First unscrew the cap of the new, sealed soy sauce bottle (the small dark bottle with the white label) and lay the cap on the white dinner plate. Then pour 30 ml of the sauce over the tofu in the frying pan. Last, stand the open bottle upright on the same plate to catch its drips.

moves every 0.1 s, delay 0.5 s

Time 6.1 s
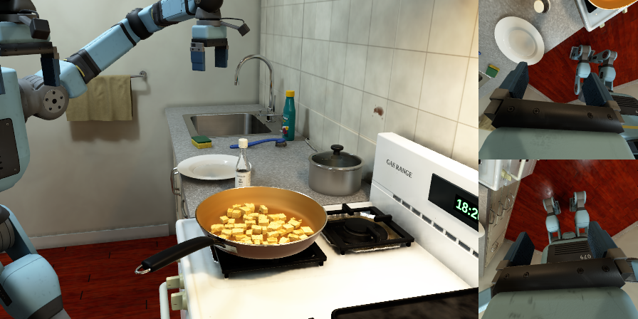C519 R403532436500600500445500416094e342499358 L480534540500600500445500416094e417505616

hold
L501502500500503500500
L502505501500507500500
L505509502500514500500
L507514502500522500500
L509519503500529500500
L511523503500534500500
L511524503500536500500
L511524504500537500500
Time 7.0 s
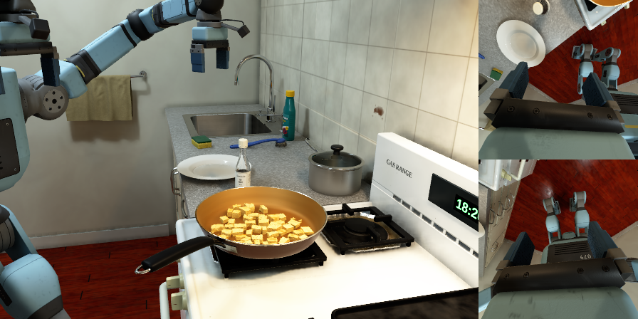C519 R403532436500600500445500416094e342499358 L482536541500600500436500423094e418507616

L511524504500538500500
L512524504500537500500
L512524504500537500500
L511524503500538500500
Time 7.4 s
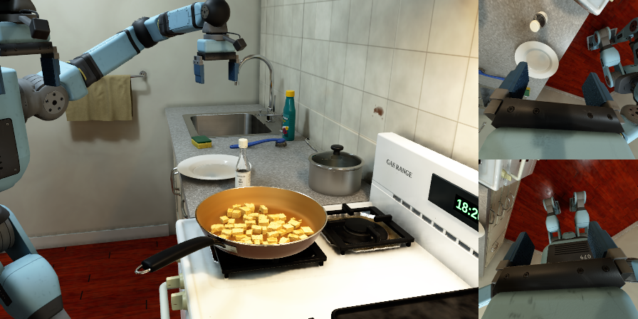C519 R403532436500600500445500416094e342499358 L486546542500600500407500463094e422514617

L511524503500537499500
L511523503500537499500
L511523504500538500500
L511524504500537500500
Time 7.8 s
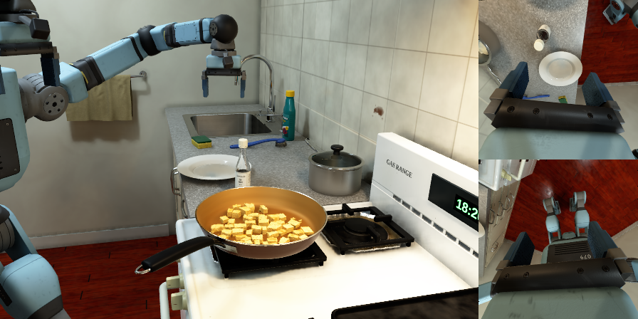C519 R403532436500600500445500416094e342499358 L491557543500600500402499520094e425520618

L511524504500536500500
L511522503500535500500
L509518502500530500500
L507514502500522500500
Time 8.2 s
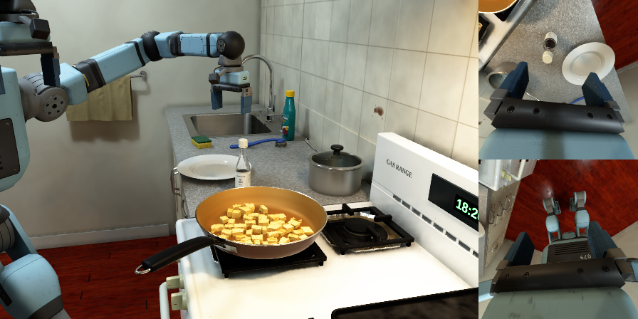C519 R403532436500600500445500416094e342499358 L496567545500600500430500571094e427524617

L504509502500514500500
L502504501500507499500
hold
L500500500500501500500
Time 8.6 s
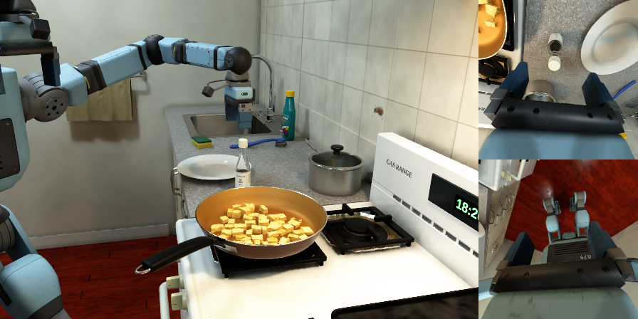C519 R403532436500600500445500416094e342499358 L501577546500600500474500597094e430527616

hold
hold
L500502499
L500504499500499500483
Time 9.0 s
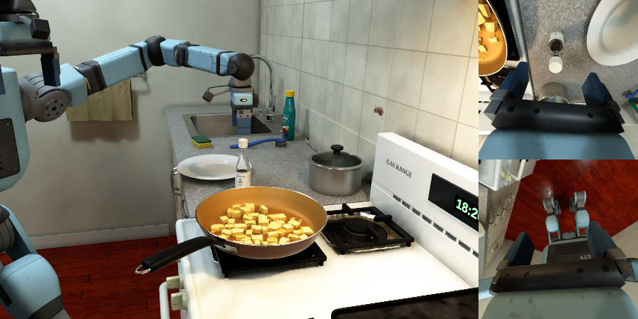C519 R403532436500600500445500416094e342499358 L502579547500600500488500599094e430527616

L501506499
L502508499499500500466
L503510499
L503512499500500500460
L502512499500500500460
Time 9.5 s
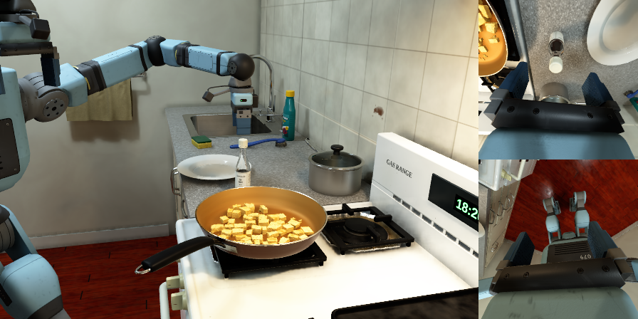C519 R403532436500600500445500416094e342499358 L502580547500600500488500599094e430527616

L501511499500500500460
L500510500500500500467
L500508500500500500460
L500505500500500500460
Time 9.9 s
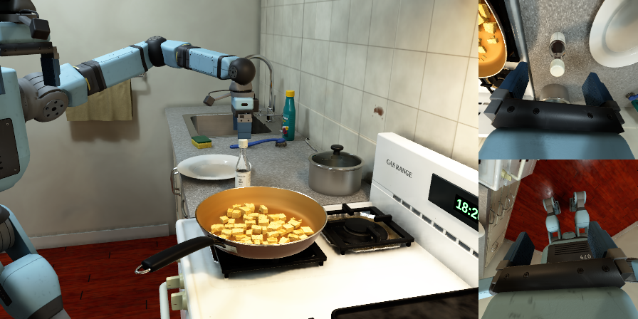C519 R403532436500600500445500416094e342499358 L503584546500600500488500599094e431528615

L500503499500500500460
L500501499500500500473
hold
hold
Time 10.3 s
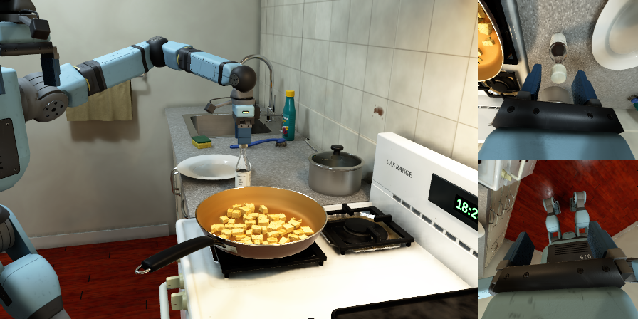C519 R403532436500600500445500416094e342499358 L504589546500600500488500599054e432528614

hold
hold
hold
hold
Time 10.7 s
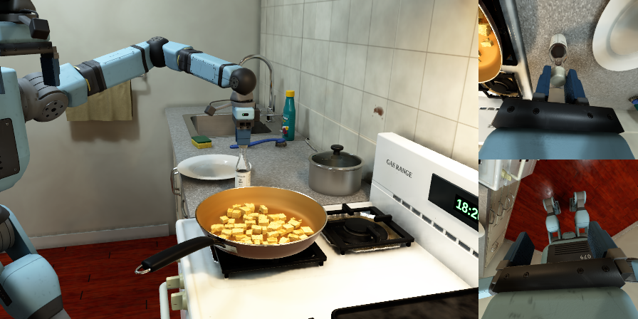C519 R403532436500600500445500416094e342499358 L504590546500600500488500599026e432528614

R502502501500498498500 L500499500
R504505502501496495500 L500496500
R507508504502493491500 L500488499
R509510504502490487500 L499479498500502500500
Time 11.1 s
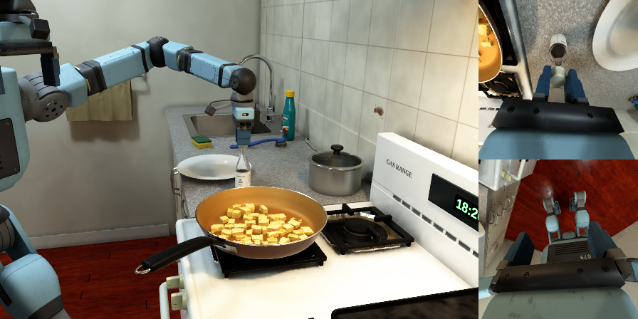C519 R403532436500600500445500416094e342499358 L504590546500600500488500599026e432528614

R511513505502488484500 L497471497500504500500e498497501
R513516507503486481500 L495465495500506500500
R515516509503485480500 L493462490500508500500
R514516508503486481500 L489461484500510500500
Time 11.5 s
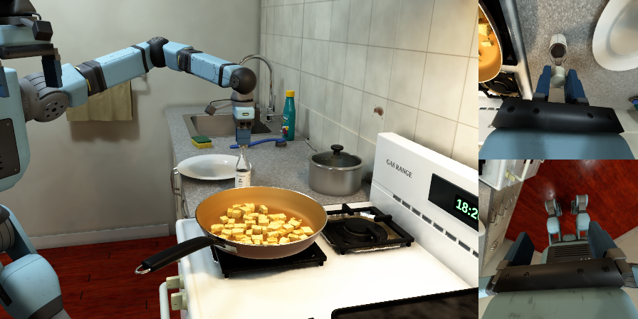C519 R405534437508600501451505413094e342501357 L504588546500600500488500599026e432528614

R513515507503486481500 L483464477500512500500
R513515508503485480500 L478467471500514500500
R513515508503485481500e498522487 L476469467500515500500
R513515508504485481500e499523489 L473471464500516500500
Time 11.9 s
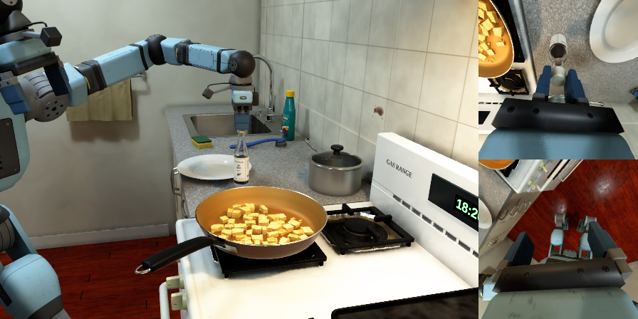C519 R411541440533594509474519405094e342508352 L502573543500600500497500600026e431525614

R513514508504486481500 L472473463500516500500
R512514508503486481500 L472473463499516500500
R512514509503485480500 L472475462499516500500
R512514509503485480500 L472477461500515500500
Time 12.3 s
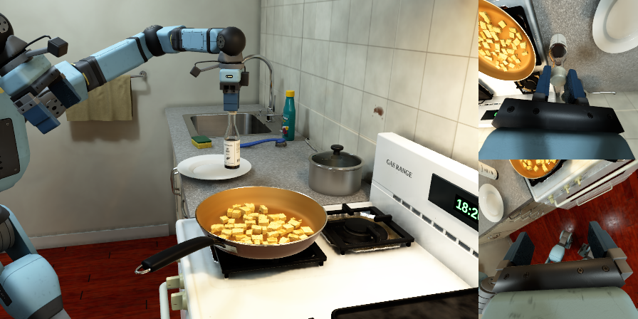C519 R417547444556580523503526404094e342517347 L492558531500600500518500598026e431516610

R511515508503486481500 L471480460500515500500
R510515509503486481500 L470482459500516500500
R510514509503485481500 L469483460500515500500
R511513509503485481500 L469484460500515500500
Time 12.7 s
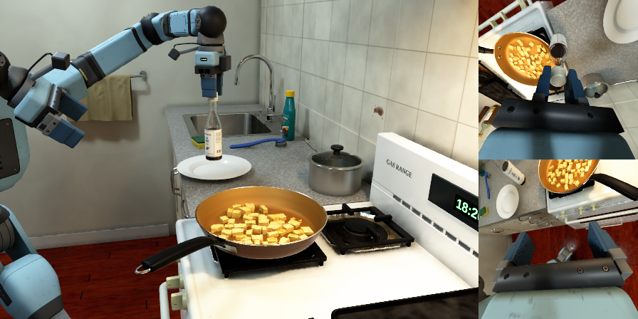C519 R423554448569559541532525409094e342530342 L480547515500600499542501591026e432506602

R512513510503487482500 L470485460499515500500
R512513511503489484500 L472485461499514500500e504486471
R513510514502491489500 L475486466500511500500e509495474
R514508517501494493500 L479489472500508501500e510499478
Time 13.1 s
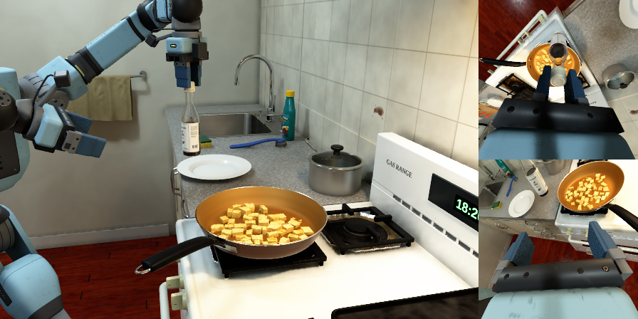C519 R428560452572536559558515420094e343546339 L466538497500600500562500579026e432496591

R514505516501497496500 L486493482e507500484
R511503513 L492495489499502500500e505501491
R506501508 L495496494e505504495
R502500503 L498498498500500500500e505505498
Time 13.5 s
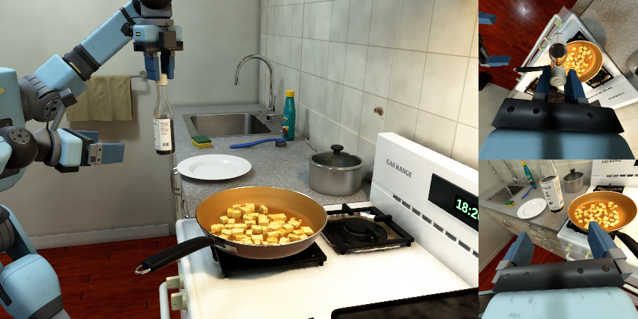C519 R433566457566517573574502432094e346558341 L453532480500600500577500564026e434490578

R501500501 Le504504499
hold
hold
hold
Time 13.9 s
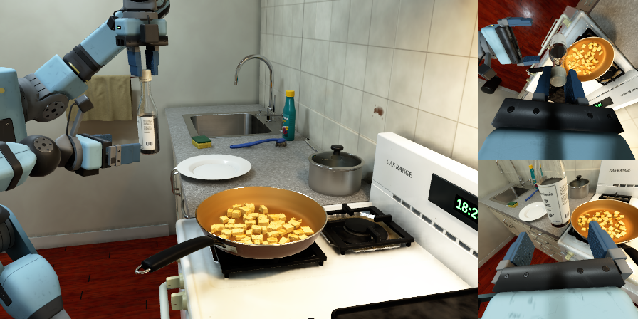C519 R438567463565514575575500434094e351562346 L448530474500600499580500560026e437491573

R502500503
R506501507500500500486
R511502512
R515503517500500499474
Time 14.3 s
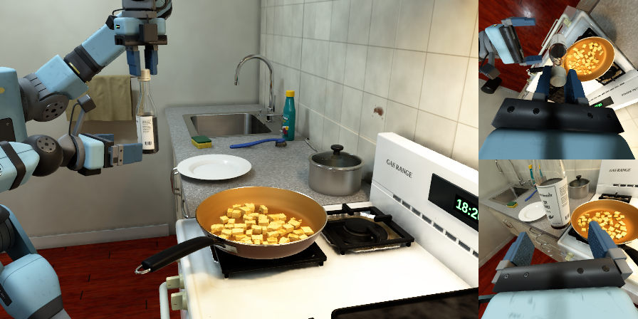C519 R439567463565514575575500434094e352562346 L448530474500600500580500560026e438492573

R518504520
R518504520500500500494
R515503517
R511502513
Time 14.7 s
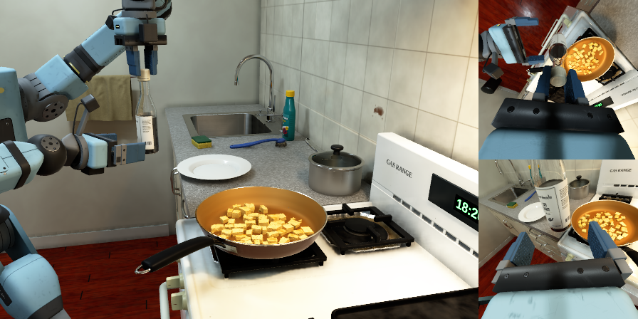C519 R441568466565514575575500434080e355563349 L448530474500600500580500560026e438492573

R506501507
R503501503
R501500501
hold
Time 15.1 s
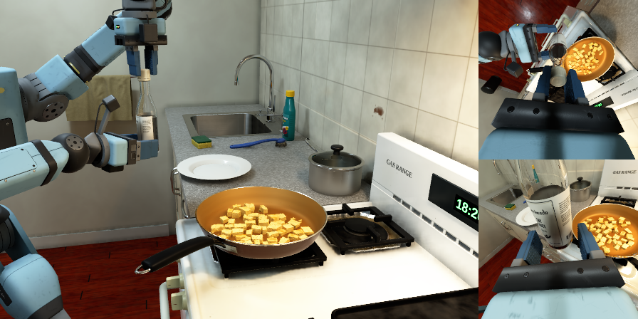C519 R449569474565514575576500435062e362564357 L449530474500600500580500560026e438492573

R500500500500500500460
R500500500500500500460
R500500500500500500460
R500500500500500500460
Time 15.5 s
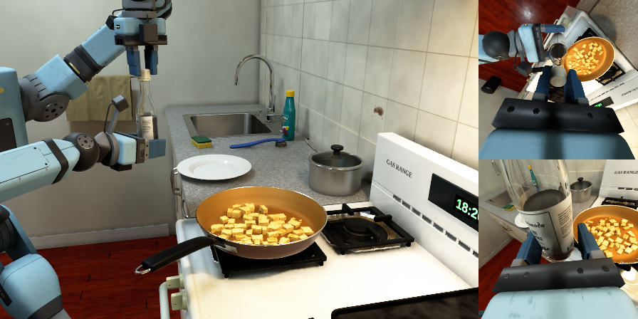C519 R451570477565514575576500434062e364565360 L448530474500600500580500560026e438492573

R500500500500500500490
R500500500500500500490
R500500500500500500490
hold
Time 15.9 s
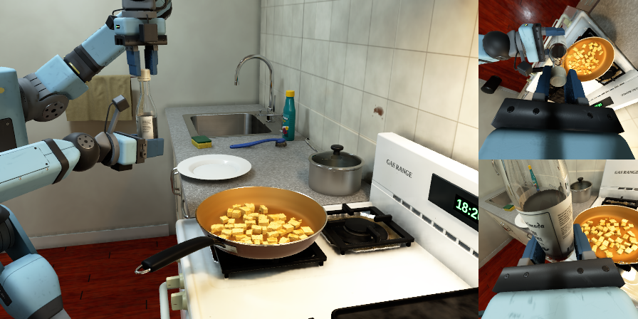C519 R451570477565514575576500434045e364565360 L448530474500600500580500560026e438492573

hold
hold
hold
hold
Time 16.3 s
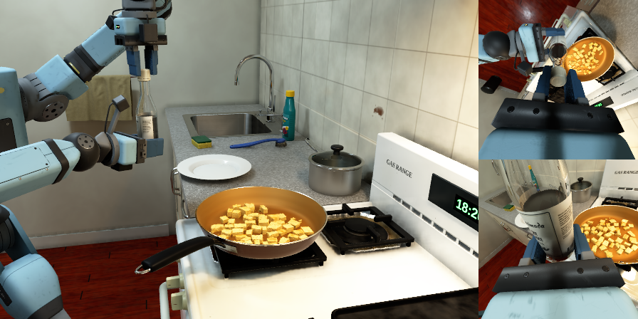C519 R451570477565514575576500434045e364565360 L448530474500600500580500560026e438492573

L500499500500496500500
L500499500500491500500
L500499500500483500500
L500499500500475500500
L499499499500469500500
L499499499500464500500
L500499500500461500500e493493499
L500499500500459500500e499500500
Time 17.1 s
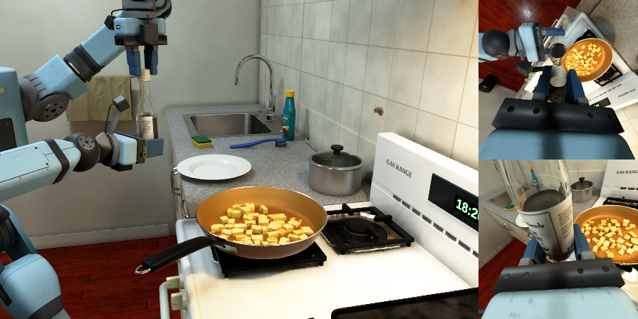C519 R451570477564514576577500436045e364563360 L448530474500600500575500567026e437491573

L500499501500457500500e502502500
L500499500500454500500e500500500
L500499500500452501500e500499499
L499498500501451501500e499498499
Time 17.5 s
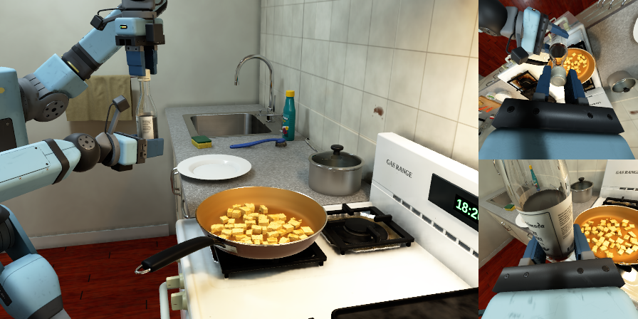C519 R451570476565514575576500435045e364564360 L448530473500600499534501594026e434487573

L500498500501451501500e502501500
L500499500500451501500e499499500
R500500500 L500499500500451501500e499500500
L499498500501451501500e500500500
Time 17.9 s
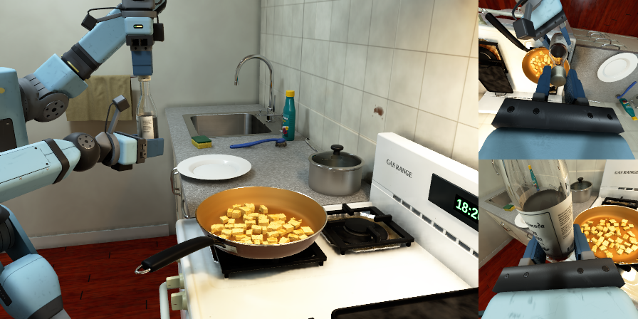C519 R451570477565514575576500435045e364565360 L448530474500600499467501594026e434487573

L499499500501451501500e501501500
L499499500500451501500e499499500
L500499501500451501500e500500500
L499499500500451501500e502502500
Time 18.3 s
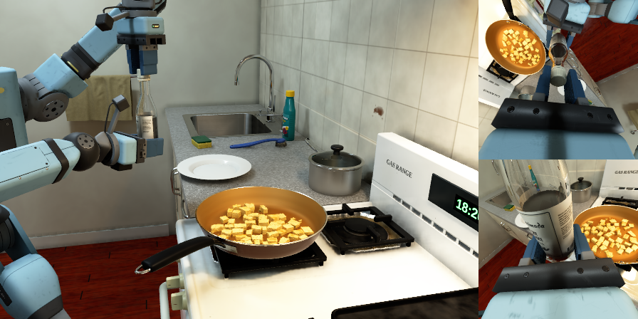C519 R451570477565514575576500435045e364564360 L449530473500600499411500546026e434487573

L499499500500450501500e500500500
L500499500500450501500e500500500
L499499500500451501500e499499500
L499499500500451501500e502502500
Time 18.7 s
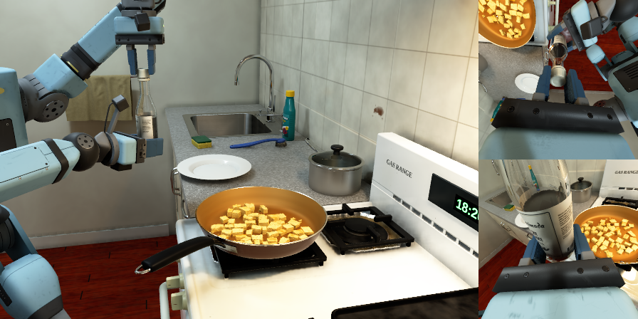C519 R451570477565514575576500435045e364564360 L449529474500600500404500473026e434487573

L499499500500451501500e499499500
L500499500500451501500e500500501
L499498500500451501500e500500501
L499498500500451501500e501501501
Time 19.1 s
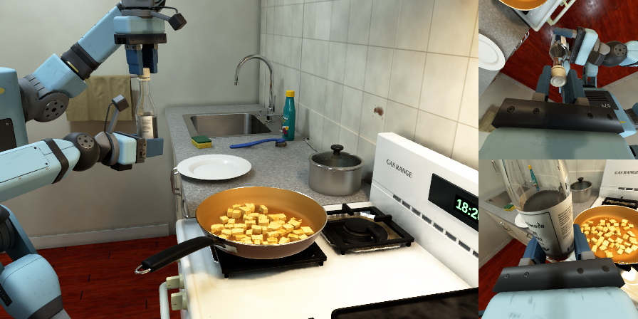C519 R451570477565514575576500435045e364565360 L449529474500600500449500414026e434487573

L499497500500452501500e499499501
L500496500500454501500e500501501
L500496500500462500500e498498501
L500499500500472500500e495494500
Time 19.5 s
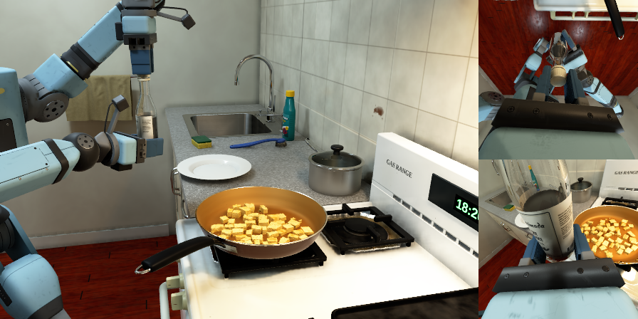C519 R451570477565514575576500435045e364565360 L448529474500600500522500402026e434486572

L499499500500482500500
L499499500500491500500
hold
hold
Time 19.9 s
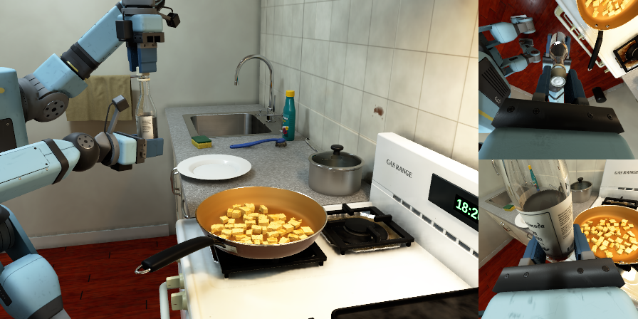C519 R451570477565514575575500434045e364565360 L448528474499600500580501441026e433486572

L500497500500500500500
L500494500
L500490503500501500500
L502488507500504500500
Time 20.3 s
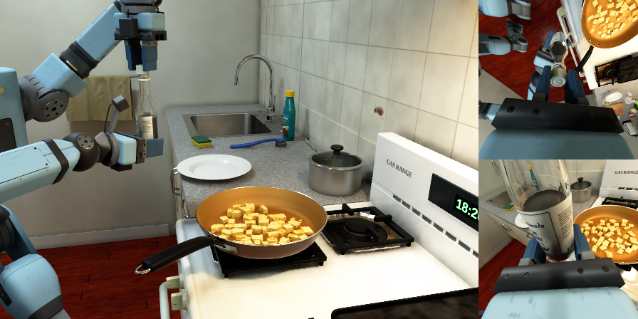C519 R451570477565514575576500434045e364565360 L448527474499600500592500461026e432484572

L505490516500508500500
L508495526500512500500e502514523
L511501537500518500500e504523533
L514507545500522500500e504529539
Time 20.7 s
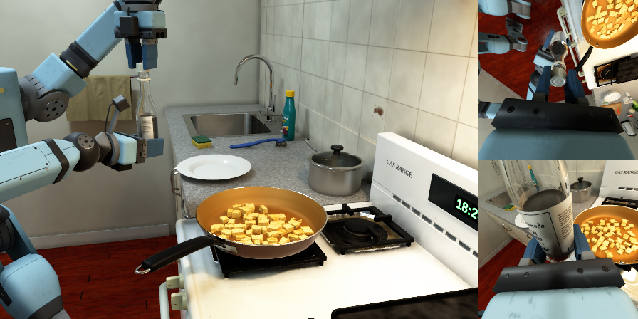C519 R451570477565514575576500434045e364565360 L448526474499600500592501461026e431484573

L514511549500523500500e502532542
L514514548500523500500e500535541
L513519546501523500500e499537538
L513525544501522500500e498539535
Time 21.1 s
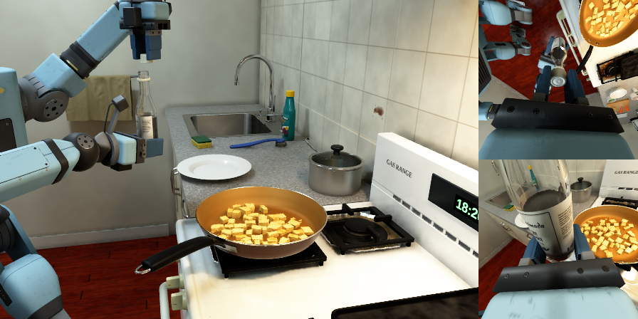C519 R451570477565514575576500434045e364565360 L451522482499600500585500447026e432490582

L513529542500521500500
R500500500 L512532540500520500500
L512533540500519500500
L512533540501519500500
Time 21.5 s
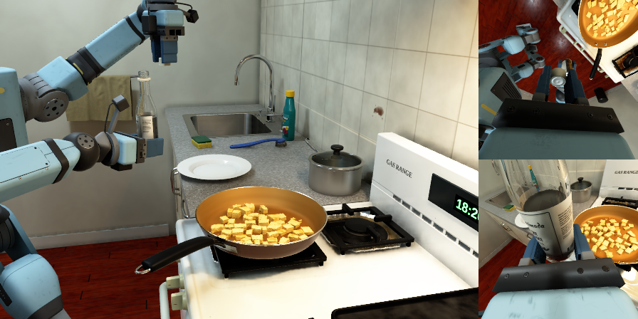C519 R451570477565514575576500434045e364565360 L458528504499600499561500421026e432505600

L511534539501520500500
L511534539500520500500
L512534540500519499500
L512533540500519499500
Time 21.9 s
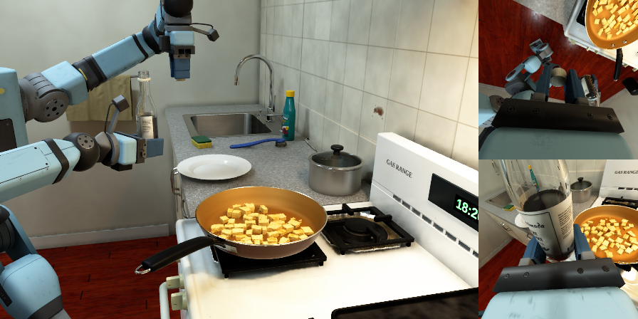C519 R451570477565514575576500434045e364565360 L464541522499600499533499406026e430524615

L512533539501519500500
L512534538501519500500
L511535538500519500500e479539512
L511535538500519500500e479535510
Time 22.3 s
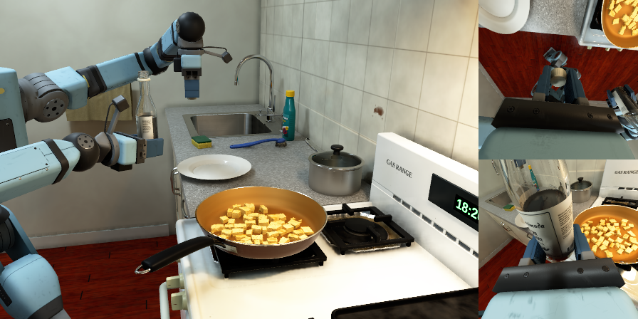C519 R451570477565514575576500434045e364565360 L469556540499600499503499400026e424544626

L511536538501519499500e478532509
L512536537500518499500
L512536537500518500500
L511536538500519500500
